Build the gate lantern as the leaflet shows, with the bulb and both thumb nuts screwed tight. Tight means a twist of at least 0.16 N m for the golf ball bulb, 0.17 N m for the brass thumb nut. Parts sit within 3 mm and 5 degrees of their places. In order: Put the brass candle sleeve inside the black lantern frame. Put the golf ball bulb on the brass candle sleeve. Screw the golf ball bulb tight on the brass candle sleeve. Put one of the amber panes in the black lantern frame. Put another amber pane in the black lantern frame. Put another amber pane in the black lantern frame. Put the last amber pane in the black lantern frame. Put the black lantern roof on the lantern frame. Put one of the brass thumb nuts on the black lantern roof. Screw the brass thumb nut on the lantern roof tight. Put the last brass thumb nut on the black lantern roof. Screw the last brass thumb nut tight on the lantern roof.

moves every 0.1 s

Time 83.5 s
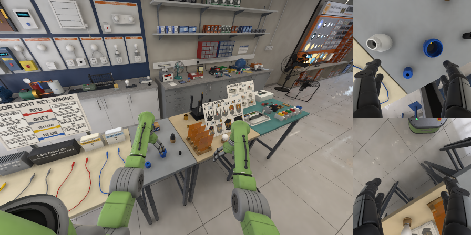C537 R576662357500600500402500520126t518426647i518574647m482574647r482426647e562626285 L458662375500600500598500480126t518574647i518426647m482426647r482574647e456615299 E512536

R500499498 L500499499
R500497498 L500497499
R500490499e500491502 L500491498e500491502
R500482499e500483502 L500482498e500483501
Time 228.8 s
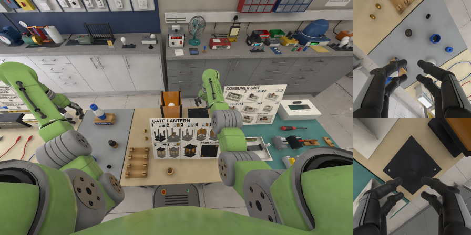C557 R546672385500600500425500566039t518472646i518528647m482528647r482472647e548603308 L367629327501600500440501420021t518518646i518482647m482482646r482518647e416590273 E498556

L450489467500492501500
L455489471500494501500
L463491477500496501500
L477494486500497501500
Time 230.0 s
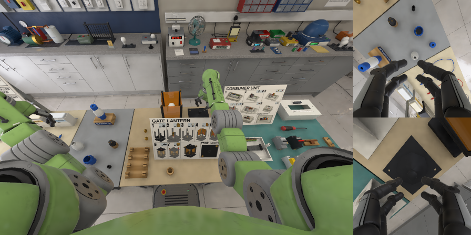C557 R546672385500600500425500566039t518472646i518528647m482528647r482472647e548603308 L345624313501600500449500414021t518518646i518482647m482482646r482518647e405586270 E498556

hold
hold
hold
R502507500
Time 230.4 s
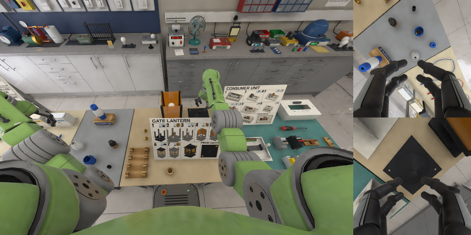C557 R546672385500600500425500566039t518472646i518528647m482528647r482472647e548603308 L346624314501600500449500414021t518518646i518482647m482482646r482518647e405586270 E498556

R502515501500501500500
R502519500
R502517500
R502516499
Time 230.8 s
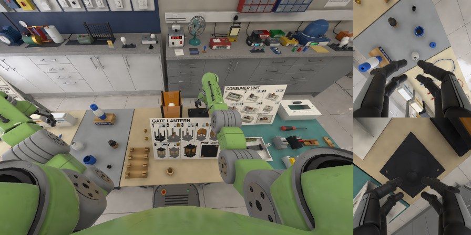C557 R547679386500600499426501567039t518472646i518528647m482528647r482472647e549605309 L346625314501600500449500414021t518518646i518482647m482482646r482518647e405586270 E498556

R501513499
R501509498
hold
hold
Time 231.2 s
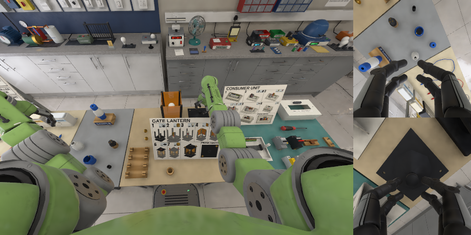C557 R547683386500600500426500567039t518472646i518528647m482528647r482472647e548606310 L346625314501600500449500414021t518518646i518482647m482482646r482518647e405586270 E498556

hold
hold
Rt500505500i500495500m500495500r500505500
R500499499t500511500i500489500m500489500r500511500
Rt500511500i500488500m500488500r500512500
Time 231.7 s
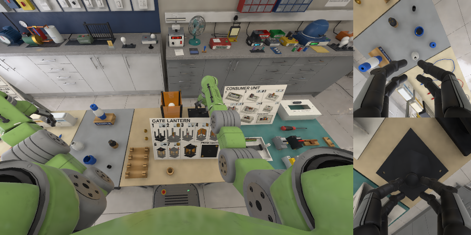C557 R547683386500600500426500567027t518479646i518522647m482522647r482478647e548606310 L346624314501600500449500414021t518518646i518482647m482482646r482518647e405586270 E498556

Rt500503500i500495499m500495499r500505499
Rt500512494i500482492m500482492r500518492
Rt500524488i500466481m500469482r500531482
Rt500531483i500458474m500463476r500537476
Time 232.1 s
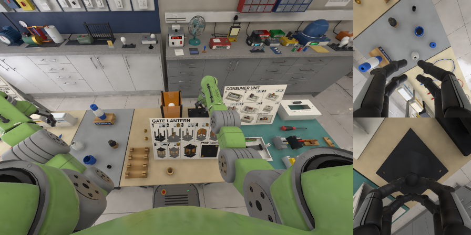C557 R547683386500600500426500567020t518481646i518518645m482505640r482495640e548606310 L346625314501600500449500414021t518518646i518482647m482482646r482518647e405586270 E498556

Rm500473483r500527483
Rt500532483i500457473m500472482r500528482
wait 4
Rt500530484i500458474m500473482r500527482
hold
hold
R501487498
R501475498500501500500
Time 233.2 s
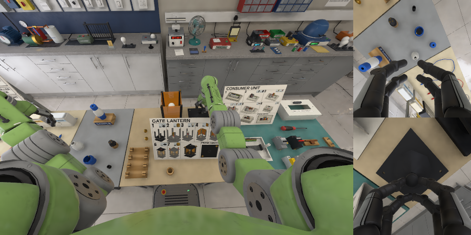C557 R547682386500600500426500567020t518482645i518518645m482505641r482495641e548606309 L346624314501600500449500414021t518518646i518482647m482482646r482518647e405586270 E498556

R502463498500506500500
R502456496500511501500
R502448494500517501500e501482498
R502442493500522500500e501481498 Le499503502
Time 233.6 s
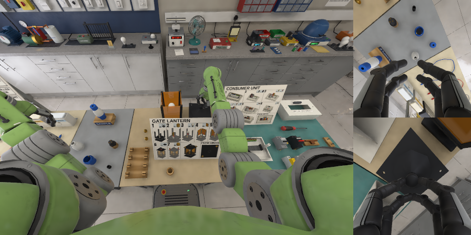C557 R547665385500600501436499577020t518482645i518518645m482505641r482495641e549601306 L346625313501600500449500414021t518518646i518482647m482482646r482518647e405586270 E498556

R503439492499527500500e501480501
R503439491499530501500
R501439489499532501500e501474500
R498441487499533501500
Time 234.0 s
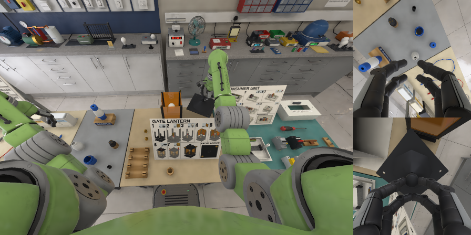C557 R547645382500600501467499594020t518482645i518518645m482505641r482495641e549593305 L346625314501600500449500414021t518518646i518482647m482482646r482518647e405587270 E498556

R490447485499532501500e495474497
R479454483499532501500e490476496 Le499501502
R464467483499532500500e484484495 Le499502502
R452478483499532500500
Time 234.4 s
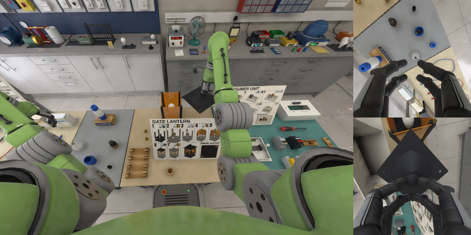C557 R539624376500600502518499598020t518482645i518518645m482505641r482495641e545585301 L346626314501600500449500414021t518518646i518482647m482482646r482518647e404589271 E498556

R445489484498530501500e476493496
R444493486499528501500e475498498
R448496489499524501500e476500500
R454496491500519501500e479497500
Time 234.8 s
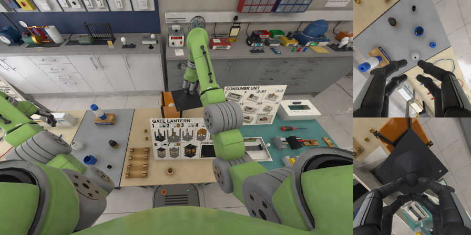C557 R516620370500600500554500584020t518482645i518518645m482505641r482495641e535582299 L346625314501600500449500414021t518518646i518482647m482482646r482518647e405588271 E498556

R465499492500513501500e483498500
R476500493500509501500e488499500
R488500496
hold
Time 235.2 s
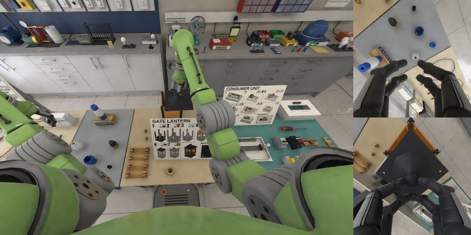C557 R505621368500600500566500575020t518482645i518518645m482505641r482495641e530582299 L346625314501600500449500414021t518518646i518482647m482482646r482518647e405588271 E498556

hold
hold
R501498498
hold
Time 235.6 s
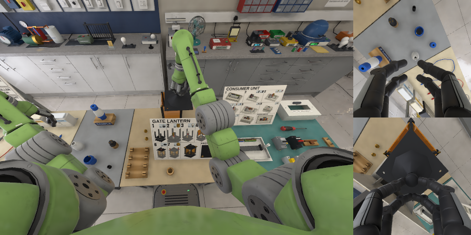C557 R504621368500600500566500575020t518482645i518518645m482505641r482495641e530582299 L346625314501600500449500414021t518518646i518482647m482482646r482518647e405588270 E498556

hold
hold
hold
hold
R502499498
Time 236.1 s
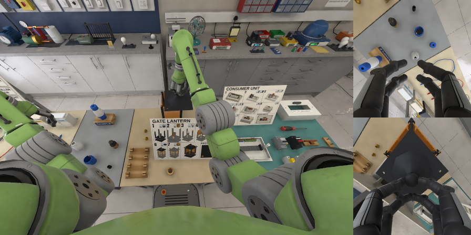C557 R504621368500600500566500575020t518482645i518518645m482505641r482495641e530582299 L346625314501600500449500414021t518518646i518482647m482482646r482518647e405588271 E498556

R503499498
hold
hold
hold
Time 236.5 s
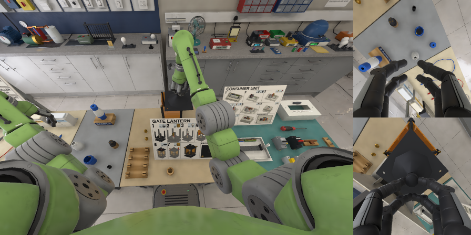C557 R505621368500600500566500575020t518482645i518518645m482505641r482495641e530582298 L346625314501600500449500414021t518518646i518482647m482482646r482518647e405588271 E498556

R497498502
R493499506
R489500510
R487501512
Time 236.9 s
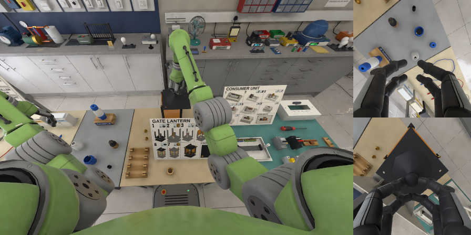C557 R501622372500600499566501575020t518482645i518518645m482505641r482495641e528581302 L346625314501600500449500414021t518518646i518482647m482482646r482518647e405588271 E498556

R486500513501501501500
R487500511
R489500510
R490500509
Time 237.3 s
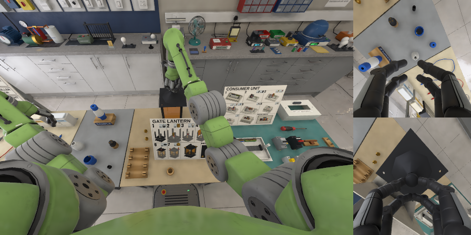C557 R495623377500600499566501575020t518482645i518518645m482505641r482495641e525580307 L346625314501600500449500414021t518518646i518482647m482482646r482518647e405588270 E498556

R494501505
R499502501
R501503498
R502502498
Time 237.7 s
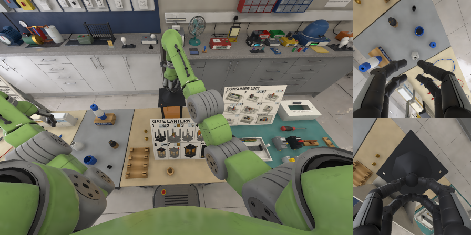C557 R494625378499600500566501575020t518482645i518518645m482505641r482495641e523580308 L346625313501600500449500414021t518518646i518482647m482482646r482518647e405588270 E498556

R501502498501500500500
R502503498
R501504498
R502505498
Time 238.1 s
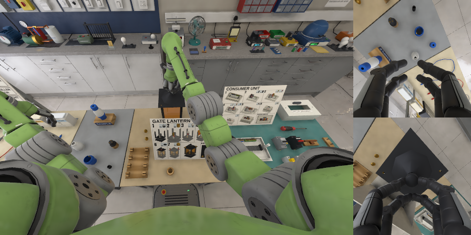C557 R494627378500600500566500575020t518482645i518518645m482505641r482495641e523582308 L346625314501600500449500414021t518518646i518482647m482482646r482518647e405588270 E498556

R501505498
R501505498
R501502498
hold
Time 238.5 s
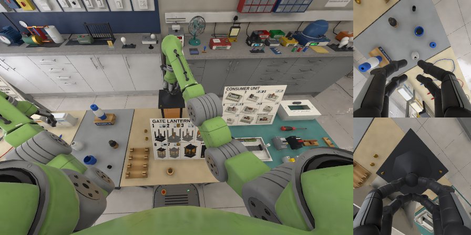C557 R494629378500600500566500575020t518482645i518518645m482505641r482495641e523584308 L346625314501600500449500414021t518518646i518482647m482482646r482518647e405588270 E498556

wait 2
R502500498t500516493i500477490m500486492r500514492 Lt500506500i500494500m500494500r500506500
Rt500501500i500499500m500499500r500501500 Lm500493500
Rt500499500i500501500m500501500r500499500 Lr500506500
Rt500499500i500501500m500501500r500499500
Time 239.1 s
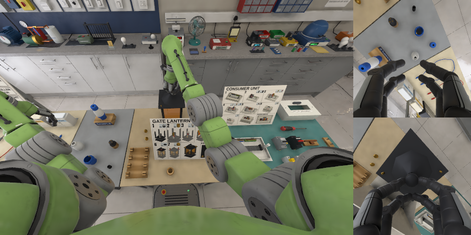C557 R494629378499600501566500575023t518480646i518520646m482506642r482494642e523584308 L346625314501600500449500414031t518524646i518477647m482477646r482523647e405588271 E498556

Rt500498500i500501500m500501500r500499500
Rt500498500i500502500m500502500r500498500
Rt500491500i500508500m500513502r500487502
Rm500516504r500484504
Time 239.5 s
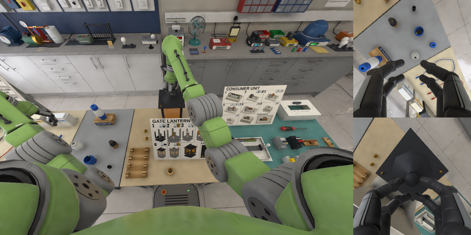C557 R494629378499600500566500575034t518474646i518524646m482513643r482487643e523584308 L346625314501600500449500414033t518524646i518476647m482475646r482525647e405588271 E498556

Rt500495500i500505500m500516504r500484504
Rt500500501m500511503r500489503
R501491499 L509502502
R501478499 L522508509500501501500
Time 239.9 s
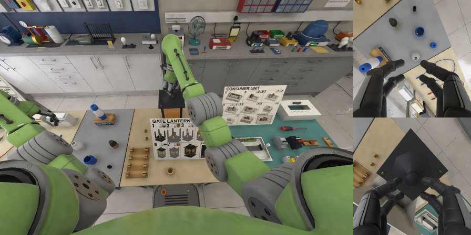C557 R494627378500600500566500575039t518472647i518528646m482526646r482474646e523583308 L348626315501600500449500414033t518524646i518476647m482475646r482525647e406588271 E498556

R508471497r500498500e502483504 L536514517501503501500e522511502
R518475494500501500500m500501500e507490500 L546517523501503501500e527513502
R534483492500503500500e515497495 L551517525501504501500
R549489489500504500500e524501490 L553516525501504500500
